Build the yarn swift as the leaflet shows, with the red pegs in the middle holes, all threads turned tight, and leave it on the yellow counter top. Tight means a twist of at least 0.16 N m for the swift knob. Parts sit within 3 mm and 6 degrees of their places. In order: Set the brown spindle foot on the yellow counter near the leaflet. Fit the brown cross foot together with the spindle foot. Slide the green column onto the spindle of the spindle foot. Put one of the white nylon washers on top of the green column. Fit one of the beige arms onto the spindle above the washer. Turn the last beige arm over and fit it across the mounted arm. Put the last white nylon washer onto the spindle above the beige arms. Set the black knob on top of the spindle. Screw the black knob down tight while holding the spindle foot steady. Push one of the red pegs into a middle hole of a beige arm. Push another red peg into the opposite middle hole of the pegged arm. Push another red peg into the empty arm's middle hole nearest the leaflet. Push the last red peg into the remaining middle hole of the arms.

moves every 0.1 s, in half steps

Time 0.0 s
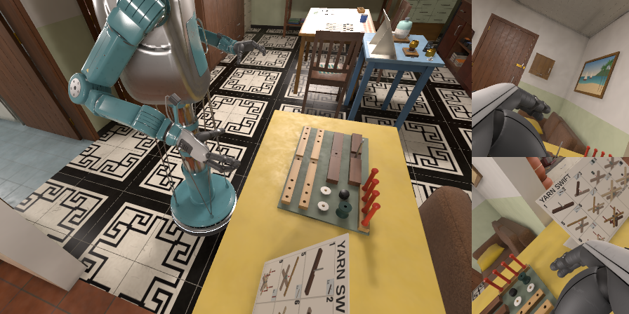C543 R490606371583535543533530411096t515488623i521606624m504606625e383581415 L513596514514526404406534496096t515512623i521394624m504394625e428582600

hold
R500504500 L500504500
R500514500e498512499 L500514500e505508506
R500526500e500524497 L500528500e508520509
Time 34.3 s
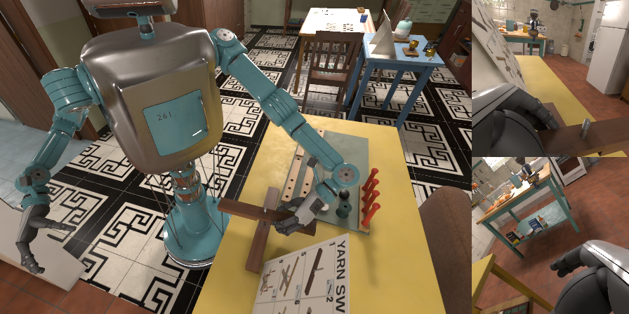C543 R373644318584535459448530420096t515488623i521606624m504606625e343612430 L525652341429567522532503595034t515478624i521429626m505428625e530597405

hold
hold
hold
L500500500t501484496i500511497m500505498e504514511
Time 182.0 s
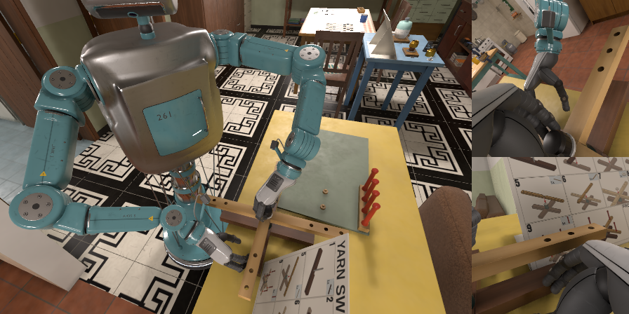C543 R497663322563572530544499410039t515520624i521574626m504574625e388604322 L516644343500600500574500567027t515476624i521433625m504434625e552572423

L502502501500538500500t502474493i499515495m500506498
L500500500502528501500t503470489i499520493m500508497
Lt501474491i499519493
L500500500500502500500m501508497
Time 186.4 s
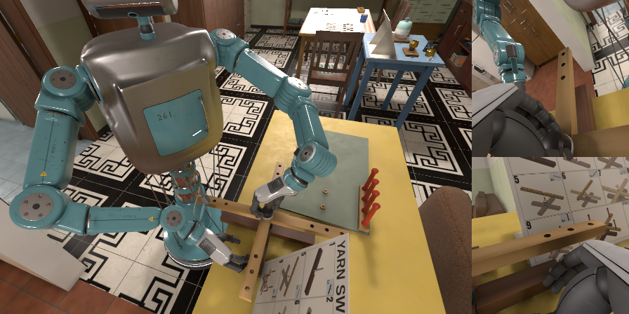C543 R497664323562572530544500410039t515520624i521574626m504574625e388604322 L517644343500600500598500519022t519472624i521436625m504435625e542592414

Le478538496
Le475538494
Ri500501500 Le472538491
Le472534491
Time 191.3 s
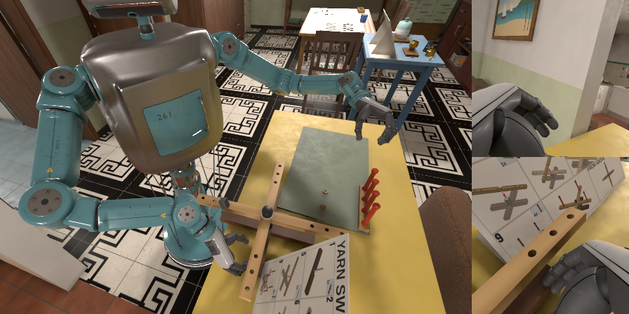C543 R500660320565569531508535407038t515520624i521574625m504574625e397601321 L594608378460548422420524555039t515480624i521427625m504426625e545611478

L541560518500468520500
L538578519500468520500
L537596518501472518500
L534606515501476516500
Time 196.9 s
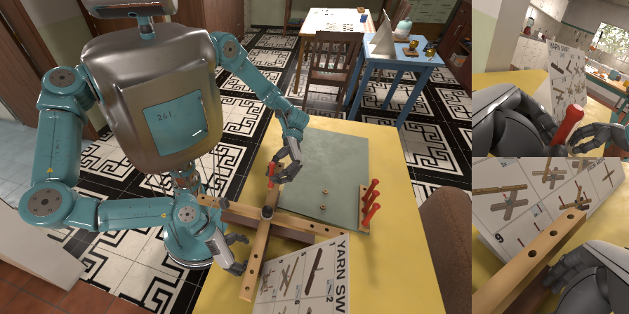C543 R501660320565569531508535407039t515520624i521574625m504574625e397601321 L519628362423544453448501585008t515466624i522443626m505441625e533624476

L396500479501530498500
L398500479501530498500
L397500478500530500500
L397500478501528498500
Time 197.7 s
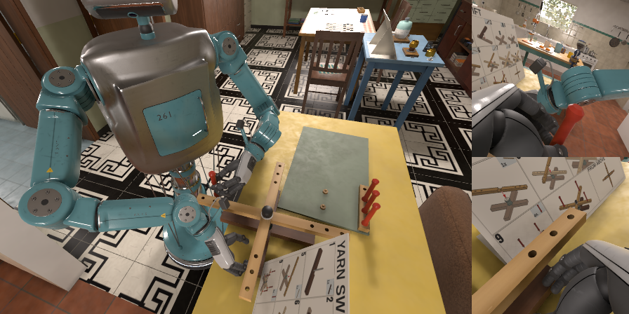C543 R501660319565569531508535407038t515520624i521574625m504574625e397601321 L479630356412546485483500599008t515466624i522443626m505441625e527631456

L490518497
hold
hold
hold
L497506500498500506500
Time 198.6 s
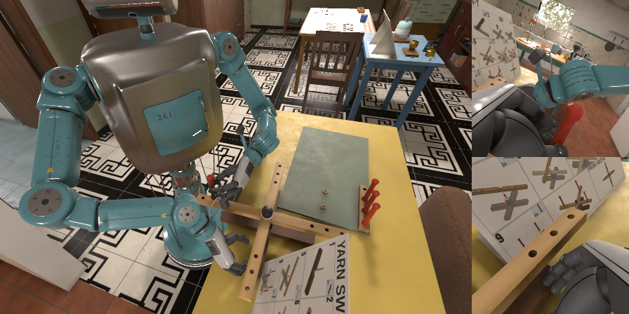C543 R501660319565569531508535407039t515520624i521574625m504574625e397601321 L478633356410541486484500599008t516466624i521443625m504442625e525633457

L497512500500500497500
R498510499 L494518501499500492500
L492522501497500488500i500510496m500504499
L494522501496500489500
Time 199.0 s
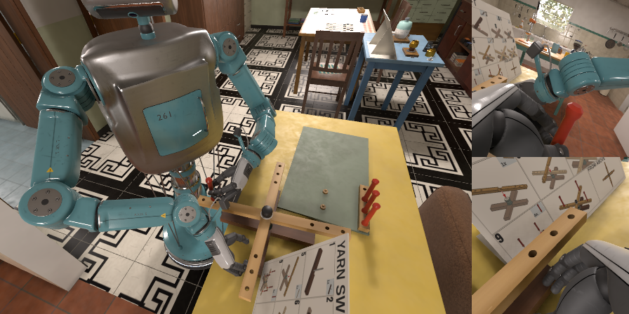C543 R501660319565569531508535407038t515520624i521574625m504574625e397601321 L476637357412545485484502599008t517466624i520443625m504443624e524633458

L500520500
Ri499508501 L500518500t499486495
Lt497487495i499510496m500504498
Lt499492497i500506498m500502499
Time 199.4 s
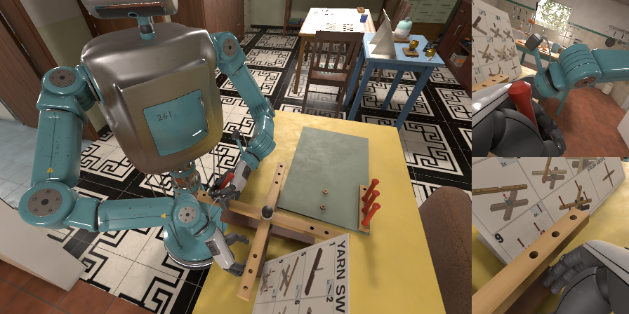C543 R501660319565569531508535407038t515520624i521574625m504574625e397601321 L476639357413547484484504599000t517458622i520448623m504446623e523633459

Lt498506503i501497502m500499502
Lt498503503i501500502m500501503
Ri499509501 Lt498501502i500502501m500502502
Lt499496500m500504500
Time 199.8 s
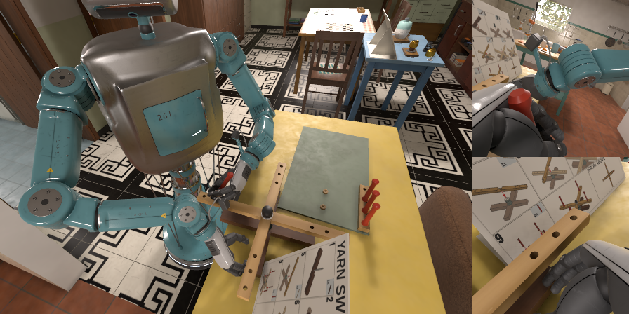C543 R501660319565569531508535407038t515520624i521574625m504574625e397601321 L476639357413547484484504599000t515461625i521447626m504447626e523633459

Lt500495499i500503499m500502499
Lt501490496i499506497m500503498
Lt502486495i499510497m500504498
Lt501491497i499506498m500503499
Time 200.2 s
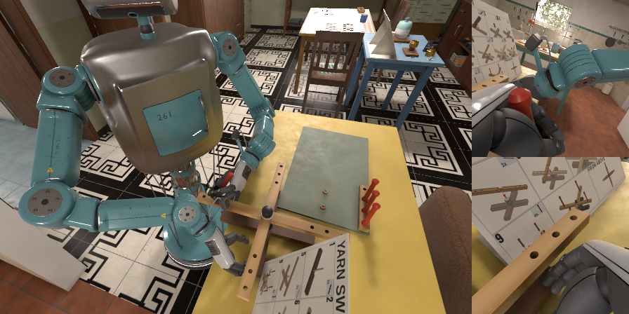C543 R501660319565569531508535407039t515520624i521574625m504574625e397601321 L476639357413547484484504599000t515457624i521449625m504450624e523633459

Lt501499499i500500499m500496500
Lt501512500i500487500m500486501
Lt500519501i501482501m500481501
Lt500518501i500483501m500484501
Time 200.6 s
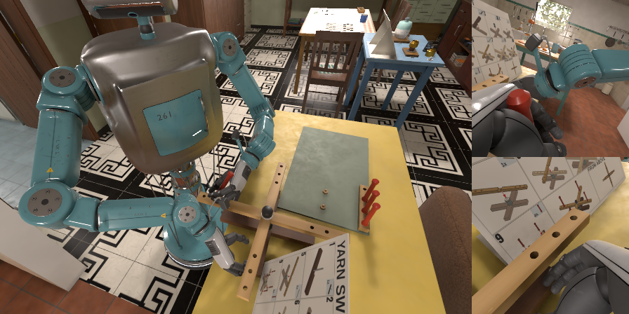C543 R501660319565569531508535407039t515520624i521574625m504574625e397601321 L476639357413547484484504599012t515466624i521439626m504439625e523633459

Lt500510501i500491500m500491500
Lt500504500
hold
hold
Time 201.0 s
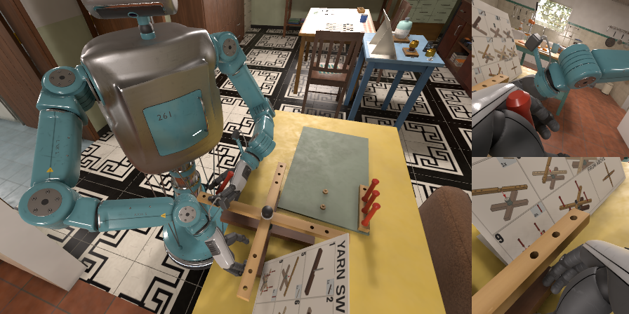C543 R501660319565569531508535407039t515520624i521574625m504574625e397601321 L476639357413547484484504599032t515477625i521430626m504430625e523633459

hold
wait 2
L503500500501500498500
L503502500502500497500
L503504500504500495500
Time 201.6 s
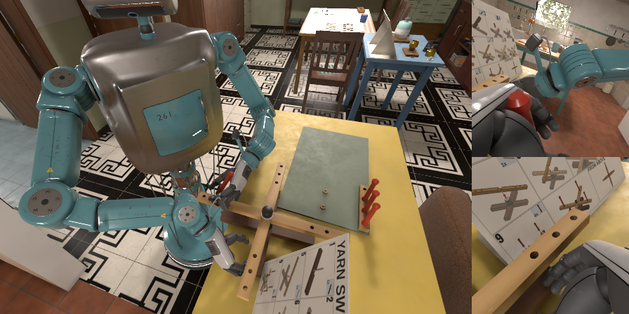C543 R501660319565569531508535407039t515520624i521574625m504574625e397601321 L476639357414548485484503599032t515477625i521430626m504430625e524633458

L504504501503502492500
L506504502504502491500
L506504502507502488500
L505506504510504487500
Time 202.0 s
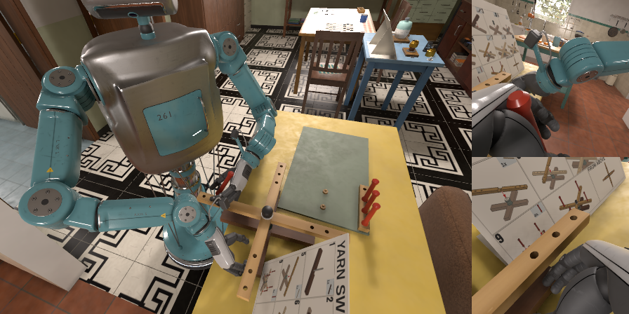C543 R501660319565569531508535407039t515520624i521574625m504574625e397601321 L477641358417554488486501599032t515477625i521430626m504430625e525632457

L508506503508504486500
L509506504508502486500
Ri499509501 L509506504508502486500
L508504503507504488500
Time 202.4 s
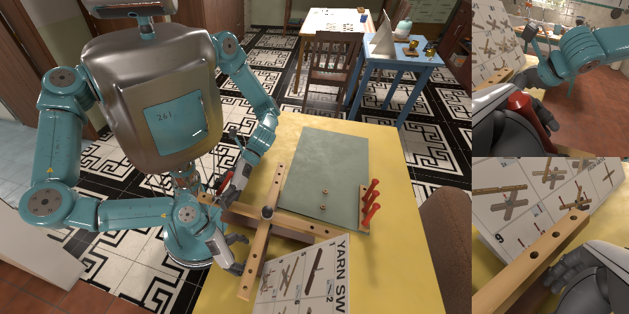C543 R501660319565569531508535407039t515520624i521574625m504574625e397601321 L479642359423563493488496599032t515477625i521430626m504430625e528630455

L508504503507504488500
L506504502506502489500
L503504502506502492500
L504502501505502494500
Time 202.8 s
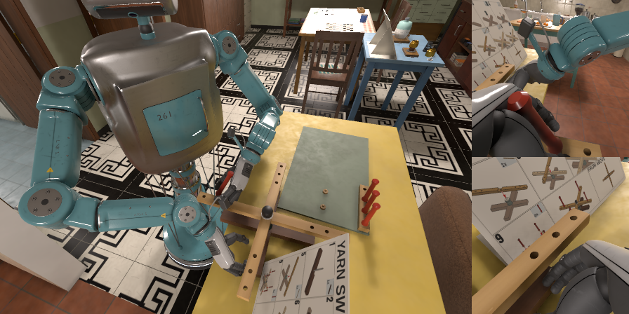C543 R501660319565569531508535407038t515520624i521574626m504574625e397601321 L480643360428569497489493599032t515477625i521430626m504430625e530629453

hold
hold
hold
Lt500493500i500506500m500505500
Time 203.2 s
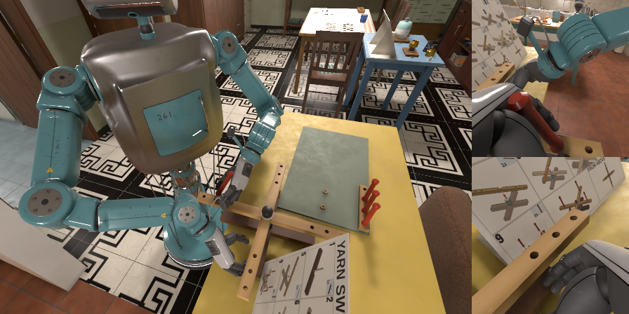C543 R501660319565569531508535407038t515520624i521574626m504574625e397601321 L481643360429570498490492599032t515477625i521430626m504430625e530629453

hold
Li500506500m500505500
Lt500495500i500506500m500505500
Lt500496500i500506500m500505500
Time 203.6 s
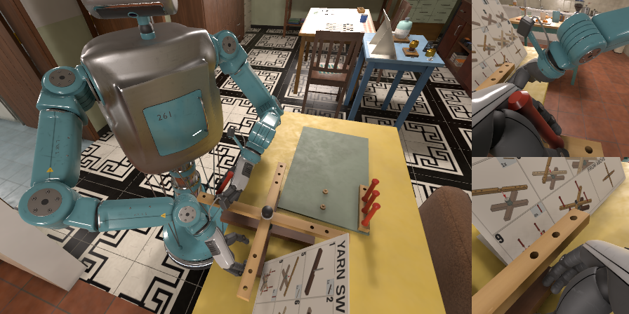C543 R501660319565569531508535407038t515520624i521574626m504574625e397601321 L481643360429570498490492599017t515469625i521438626m504437625e530629453

Lt500495500i500507500m500505500
Lt500500499i500501500m500505500
Lt501496498i500504498m500501499
Lt501489497i499507497m500502498
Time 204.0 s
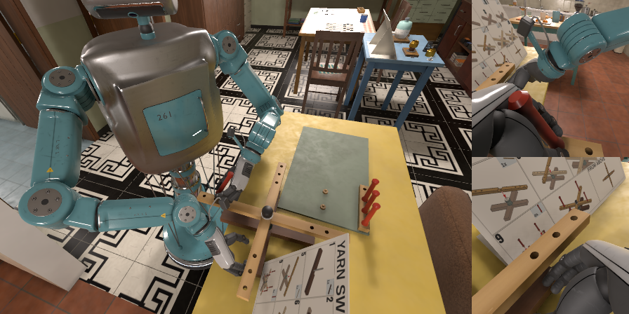C543 R501660319565569531508535407038t515520624i521574626m504574625e397601321 L481643360429570498490492599014t515470624i521441626m504440625e530629453

Lt501484496i499509497m500502498
Lm500503499
Lt501487496i499510497
Lm500504498
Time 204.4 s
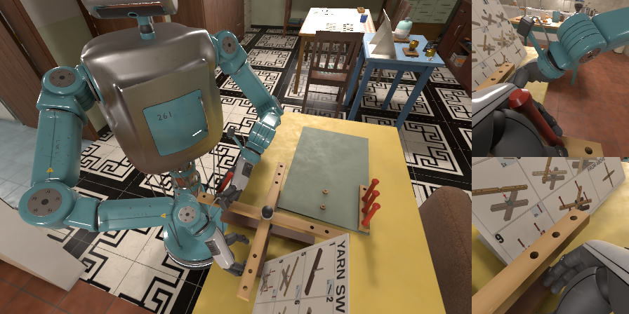C543 R501660319565569531508535407038t515520624i521574626m504574625e397601321 L481643360429570498490492599012t515467624i521441626m504439625e530629453

hold
Lt502487496
Lt502486496m501504499
Ri499509500 L500498500i500510496
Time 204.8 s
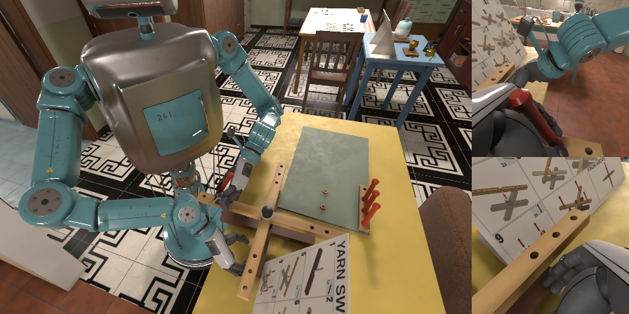C543 R501660319565569531508535407038t515520624i521574626m504574625e397601321 L481643360429570498490492599012t515467624i521441626m504439625e530629453

L500496500
L500496497501500496500
L498498496502500491500
Ri499509501 L495496496501500486500
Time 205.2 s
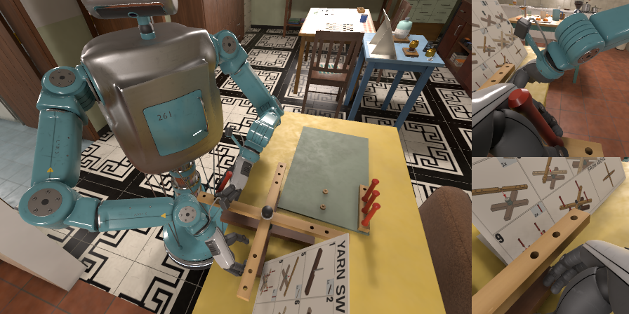C543 R501660319565569531508535407039t515520624i521574625m504574625e397601321 L481642360432573499489492599012t515467624i522441625m504439625e530628452

L492492494501500478500
L488492493503500472500
L488492493503500470500
L488494493504500468500
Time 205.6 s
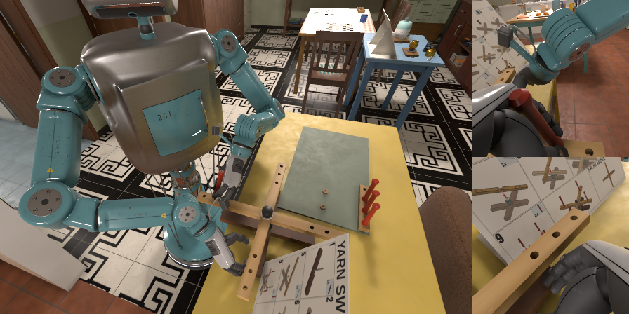C543 R501660319565569531508535407039t515520624i521574625m504574625e397601321 L479641359448586500488493599012t515467624i522441625m504439625e530627445

L489496492504500468500
L489496492502500471500
L489498494501500476500
L492502497502500481500
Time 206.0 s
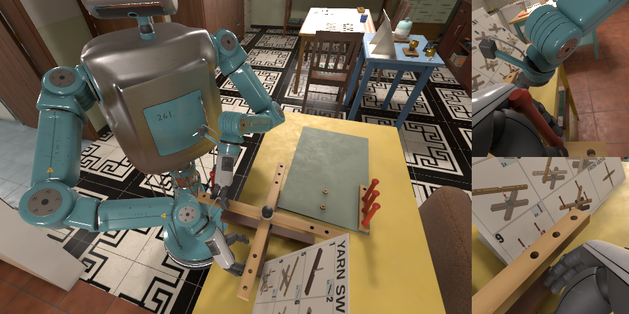C543 R501660319565569531508535407039t515520624i521574625m504574625e397601321 L477641358466594501486494599012t515467624i522441625m504439625e529626436

L495504496501500488500
hold
hold
hold
Ri500508501 L501504498503500500500
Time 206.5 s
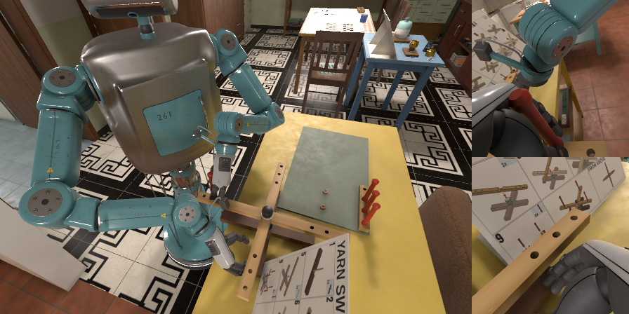C543 R501660319565569531508535407039t515520624i521574625m504574625e397601321 L477641357470595501486494599012t515467624i522441625m504439625e528626434

L501506498
L501508498503500500500
hold
L501506498
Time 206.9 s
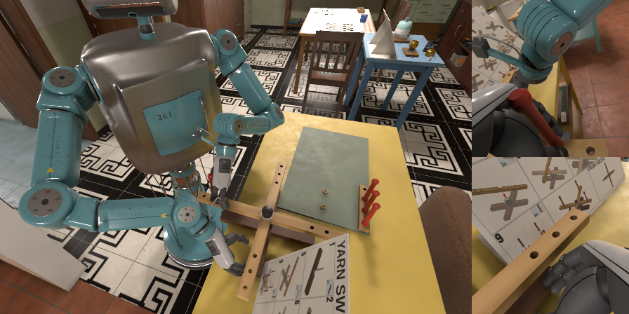C543 R501660319565569531508535407038t515520624i521574625m504574625e397601321 L477642358470595503486493599012t515467624i522441625m504439625e528626434

L501506498
L500506500498500499500
Ri499509501 L500506500500500497500
L497510500499500494500
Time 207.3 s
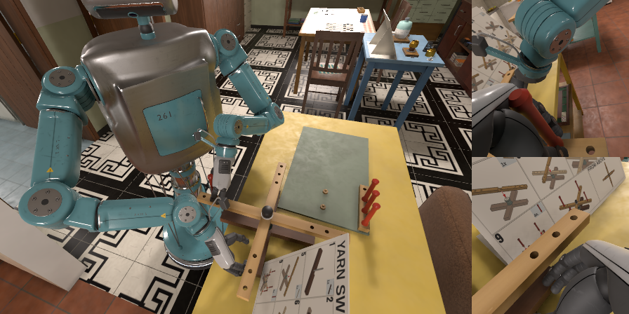C543 R501660319565569531508535407039t515520624i521574625m504574625e397601321 L477644358471596502486493599012t515467624i522441625m504439625e527626435

L497514500498500493500
L497514500496500492500
L497514500498500493500
L498514499499500494500
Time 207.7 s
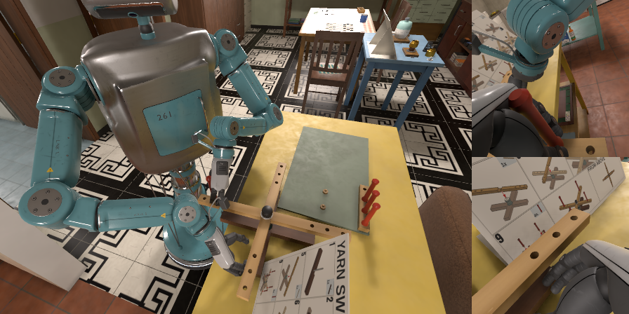C543 R501660319565569531508535407039t515520624i521574625m504574625e397601321 L476646358476597500486496599012t515467624i522441625m504439625e526627435

L501514498500500497500
L503512500
L503512500
Ri499508501 L501508498
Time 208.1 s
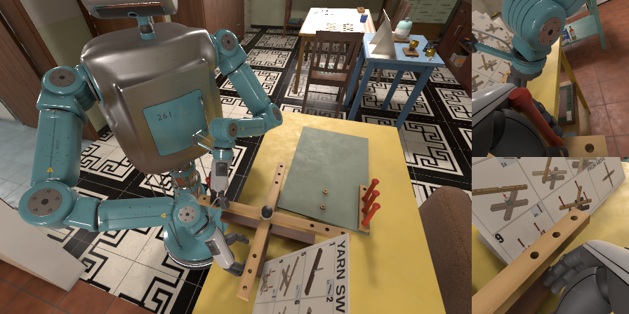C543 R501660319565569531508535407039t515520624i521574625m504574625e397601321 L476648358477597500486497599012t515467624i522442625m504439625e526627436

L501502498502500501500
L503496500504500505500
L504490498503500510500
L505488496503500510500
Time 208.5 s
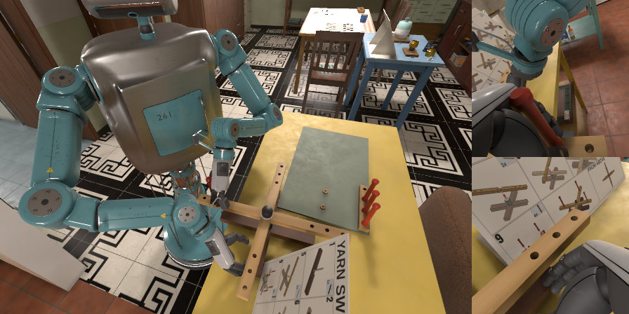C543 R501660319565569531508535407038t515520624i521573626m504574625e397601321 L476647358474597501486495599012t515468624i522442625m504439625e527627436

L504488498503500510500
L504492498
hold
hold
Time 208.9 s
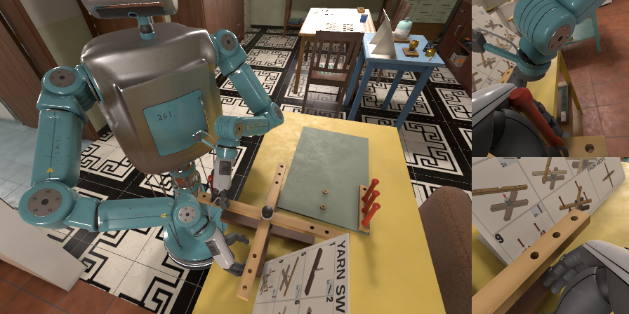C543 R501660319565569531508535407038t515520624i521574626m504574625e397601321 L477645358470595502486493599012t515468624i522442625m504439625e527626435

hold
Lt501492498i499504499m500502499
Ri498509501 L501502498501500498500t499500500i500501500m500501500
Lt500501500i500499500m500499500
L503500500502500501500t500502500i500499500m500498500
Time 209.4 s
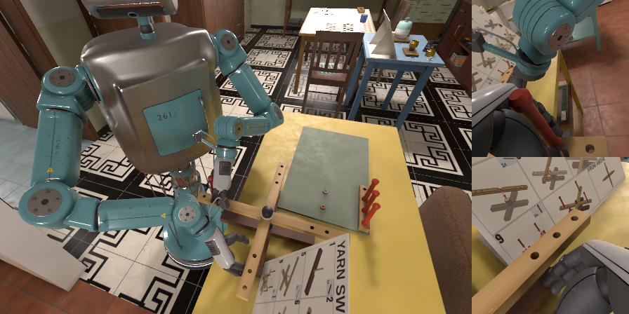C543 R501660319565569531508535407038t515520624i521574626m504574625e397601321 L477645358471596503486493599015t515469625i522441626m504439625e527626435

Ri499509501 Li500498500m500497500
L508500499500500503500t500502500i500497500m500497500
L523496502497500510500t500508500i500490500m500492500
L538490506496498519500t500511500i500488500m500490500
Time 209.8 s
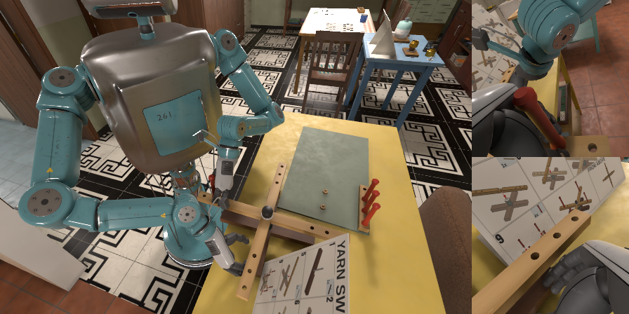C543 R501660319565569531508535407038t515520624i521574626m504574625e397601321 L479644358467594502486493599022t515473625i522436626m504434625e529626437

Ri500509500 L546478509494498528500t500508500
L543464510491498536500
L530452513490498537500i499498500
L516442515491498538500
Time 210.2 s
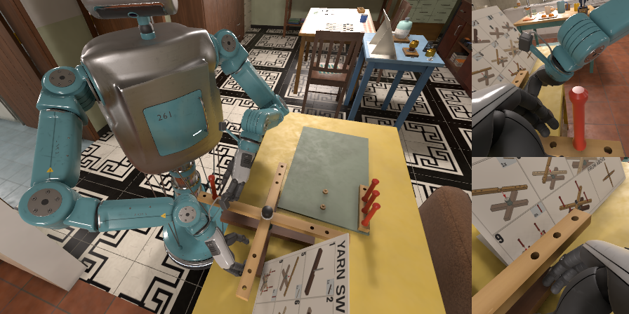C543 R501660319565569531508535407038t515520624i521574625m504574625e397601321 L486637360446584496486495599039t515480625i522427626m504426625e534625448

L508438516491498538500
L505438516491498538500
L505440516491498538500
L499444514491498538500
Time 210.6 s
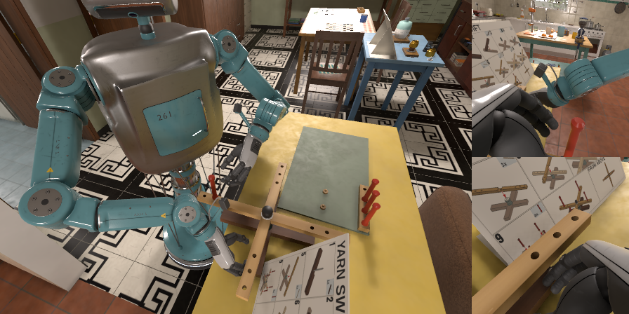C543 R501660319565569531508535407039t515520624i521574625m504574625e397601321 L487623364425565490486498599039t515481625i521426626m504426625e536624455

L481458508491498538500
L462474501492498534500
L455488496494498528500
L460498493496498519500
